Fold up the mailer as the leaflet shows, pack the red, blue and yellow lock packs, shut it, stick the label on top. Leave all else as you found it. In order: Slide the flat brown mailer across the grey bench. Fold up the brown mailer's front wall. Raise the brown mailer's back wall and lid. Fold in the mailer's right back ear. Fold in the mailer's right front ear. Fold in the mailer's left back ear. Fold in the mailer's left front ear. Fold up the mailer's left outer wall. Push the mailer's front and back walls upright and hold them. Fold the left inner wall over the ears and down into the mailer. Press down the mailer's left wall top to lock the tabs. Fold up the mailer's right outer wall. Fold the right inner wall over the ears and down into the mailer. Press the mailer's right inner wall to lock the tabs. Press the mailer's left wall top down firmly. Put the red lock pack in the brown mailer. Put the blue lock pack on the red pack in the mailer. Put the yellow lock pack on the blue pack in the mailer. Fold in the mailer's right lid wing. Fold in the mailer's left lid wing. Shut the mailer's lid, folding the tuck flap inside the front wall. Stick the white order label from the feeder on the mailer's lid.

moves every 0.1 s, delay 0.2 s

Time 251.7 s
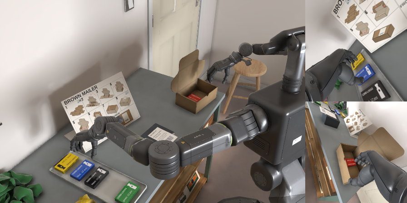C537 R587731611483599497403483484060t515509625i522585625m503584625r487585622l472587609e694680604 L427741482485598486583505445061t515491625i521415626m504416626r487415622l472413609e510683421

hold
hold
hold
hold
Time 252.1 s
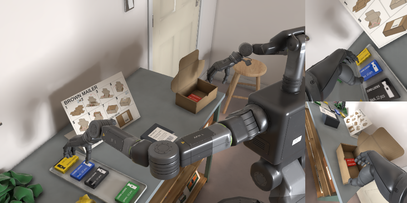C537 R587731611483599497403483484060t515509625i522585625m503584625r487585622l472587609e694680604 L425741479485598485586505449061t515491625i521415626m504416626r487415622l472413609e510683421

hold
L502498501
hold
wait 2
L502514500
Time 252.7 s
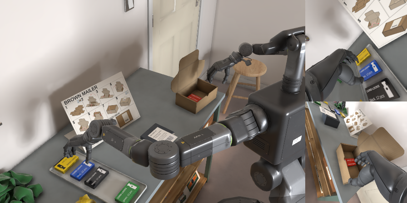C537 R587731611483599497403483484060t515509625i522585625m503584625r487585622l472587609e694680604 L425741479485598485586505449061t515491625i521415626m504416626r487415622l472413609e510683421

L502530499
L503540499
L502538499
L501528500
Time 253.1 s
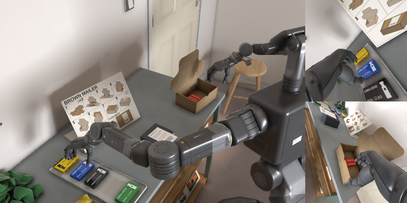C537 R587731611483599497403483484060t515509625i522585625m503584625r487585622l472587609e694680604 L425748479485598485586505449061t515491625i521415626m504416626r487415622l472413609e509685422

L501518500
hold
L502502499
hold
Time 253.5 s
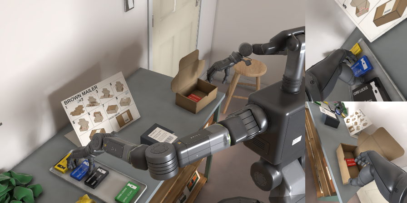C537 R587731611483599497403483484060t515509625i522585625m503584625r487585622l472587609e694680604 L425759479485598485586505449061t515492624i521415626m504416626r487415622l472413609e509687423

hold
Lt500498500i500501500m500503500r500503500l500503500
Lt500495500i500503500m500505500r500505500l500505500
Lm500505500r500505500
Li500504499m500506499r500505500l500504500
